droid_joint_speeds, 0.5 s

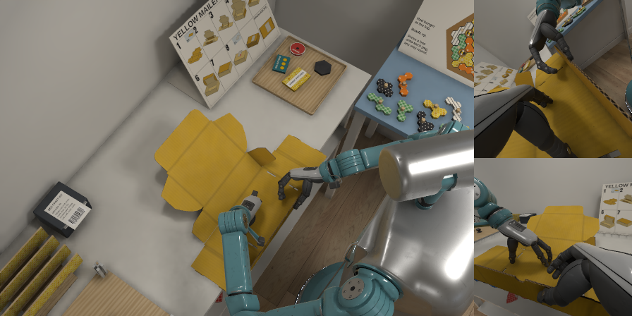R joints 16 30 -47 130 11 -59 77, 385 -10 858, 1 67 -74, 100 -2 -1, 35, tips 15 18 126, 21 68 126, 4 67 125. L joints 48 35 -56 100 70 -63 -32, 454 91 815, 1 0 -100, -20 98 -1, 96, tips 15 13 123, 21 -106 124, -1 -112 124. Torso joints 289. Base. Camera 154 632 2365, 26 -39 -88, -82 -57 1

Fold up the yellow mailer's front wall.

[0.25, -0.10, 0.04, -0.37, 0.43, -0.11, -0.10, 0.72, -0.002, 0.016, -0.004, -0.001, -0.006, 0.000, 0.000, 0.000, 0.000, 0.00, 0.00, 0.00, 0.00, 0.00, 0.00, 0.00, 0.00, 0.000, 0.000, 0.000, 0.000, 0.000, 0.000, 0.007, 0.009, 0.001, 0.000, 0.000, 0.000, 0.000]
